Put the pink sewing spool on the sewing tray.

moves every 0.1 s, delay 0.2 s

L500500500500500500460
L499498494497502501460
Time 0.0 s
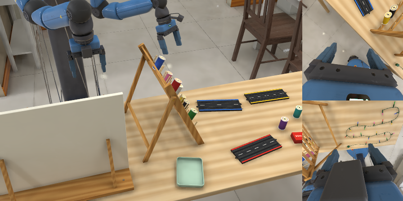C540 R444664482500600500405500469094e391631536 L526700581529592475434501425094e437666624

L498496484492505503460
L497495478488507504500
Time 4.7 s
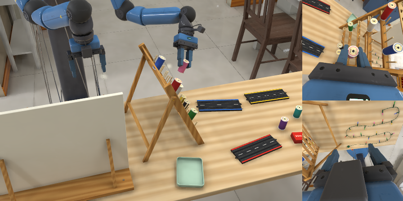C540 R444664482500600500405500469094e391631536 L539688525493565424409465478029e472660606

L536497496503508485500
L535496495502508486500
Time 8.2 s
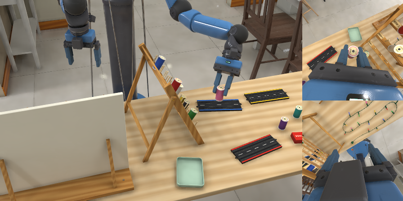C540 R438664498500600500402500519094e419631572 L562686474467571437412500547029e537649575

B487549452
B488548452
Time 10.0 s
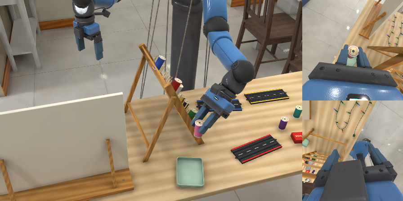C540 R441664515500600500425500566094e461631588 L535686432440571463447500585029e564649533

B498506494
hold
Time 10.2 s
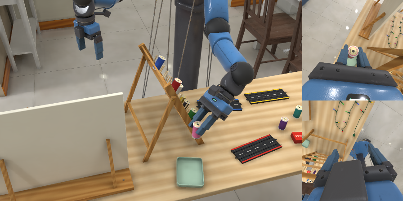C540 R441664515500600500426500567094e462631588 L534686430439571464449500586029e565649531

hold
hold
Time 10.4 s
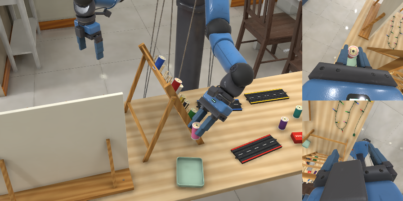C540 R441664515500600500426500568094e462631588 L534686430439570464450500586029e565649531

R500502501 L500501501
R501507500e500507500 L501507500e500507500
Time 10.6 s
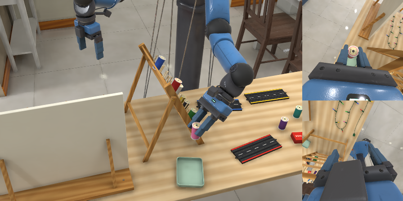C540 R441664515500600500426500568094e462631588 L534686430439571464450500586029e565649531

R501513500e500515500 L501514500e500515500
R500519500e500520500 L500519500e500520500
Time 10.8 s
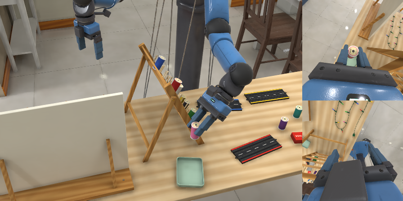C540 R441665516500600500426500568094e462632588 L533686430439571464450500586029e565650531

R500524500e500521501 L499524500e500520500
R499524500e500521501 L499524500e500519500
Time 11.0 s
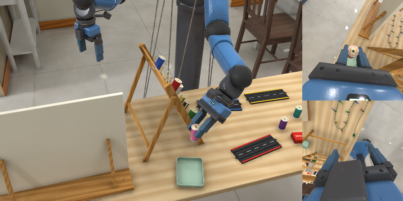C540 R441669516500600500426500568094e462636588 L534690430439571464450500586029e565654531

R500520500e500520500 L500520500e500519500
R500518500e500520500 L501518500e500520500
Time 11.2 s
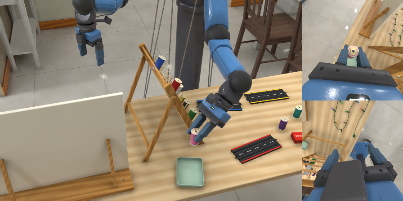C540 R441675515500600500426500568094e463641589 L533696430439571464450500586029e565659531

R500520501e500521500 L501520500e500521500
R500521501e500521500 L500521500e500521500
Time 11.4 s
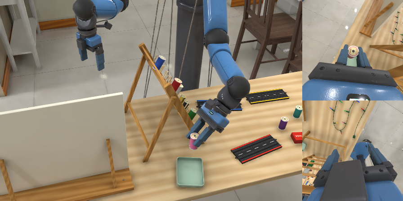C540 R441679515500600500426500568094e462645589 L533701430439571464450500586029e565663531

R500520500e500520500 L500520500e500521500
R500519500e500520500 L500519501e500521500
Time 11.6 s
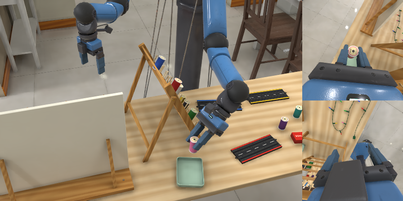C540 R441684516500600500426500568094e462650589 L534705430439571464450500586029e565668531

R500520500e500520500 L500519501e500520500
R500520500e500520500 L500520500e500520500
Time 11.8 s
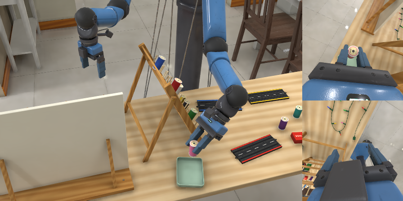C540 R441688515500600500426500568094e462655589 L534710430439571464450500586029e565672531

R501520501e500521500 L500520500e500520500
R501519501e500520500 L500518500e500520500
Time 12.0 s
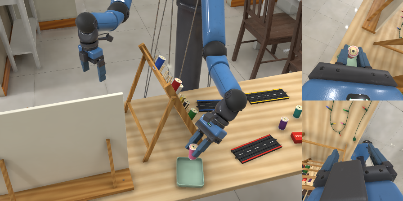C540 R441693515500600500426500568094e462659589 L534714430439571464450500586029e565677531

R500517500e500519499 L500516500e500520500
R500512500e499517498 L500512500e500519500
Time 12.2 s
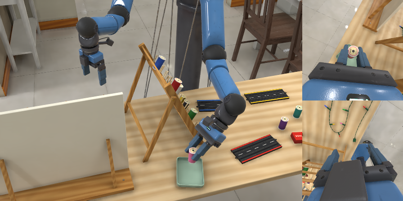C540 R441697516500600500426500568094e463664589 L533719430439571464450500586029e565681531

R500505500 L500506501e500511500
hold
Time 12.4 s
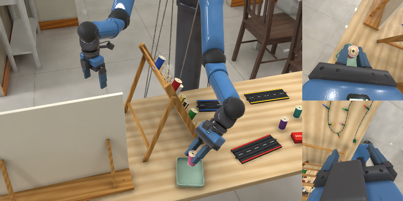C540 R441701515500600500426500568094e462668588 L534723430439571464450500586029e565686531

hold
R500501501
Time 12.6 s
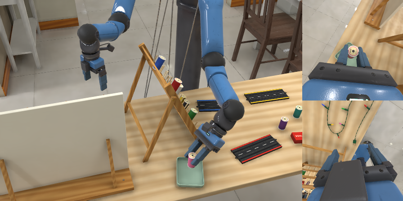C540 R441702515500600500426500568094e462668588 L533723430439571464450500586029e565686531

L500500500
hold
